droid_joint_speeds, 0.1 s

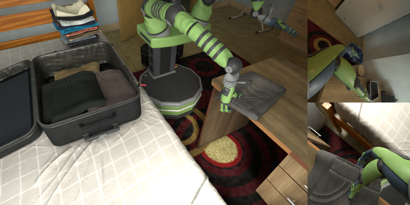R joints 4 69 17 52 142 -60 -78, 816 -116 180, -2 65 -76, 18 -75 -64, 81, tips 15 -17 143, 23 79 144, 6 79 144. L joints -5 26 -38 137 4 -58 104, 602 494 351, 99 -6 -11, -1 -90 43, 118, tips 15 27 141, 23 -110 144, 6 -110 144. Torso joints 378. Camera 1288 -835 935, -63 32 -71, 46 89 0

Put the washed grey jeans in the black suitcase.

[-0.03, 0.00, 0.00, -0.01, 0.00, -0.02, 0.02, 0.35, 0.000, 0.000, 0.000, 0.000, -0.015, 0.000, 0.000, -0.013, 0.000, 0.00, 0.00, 0.00, 0.00, 0.00, 0.00, 0.00, 0.00, 0.000, 0.000, 0.000, 0.000, 0.000, 0.000, 0.000, 0.000, 0.000, 0.000]
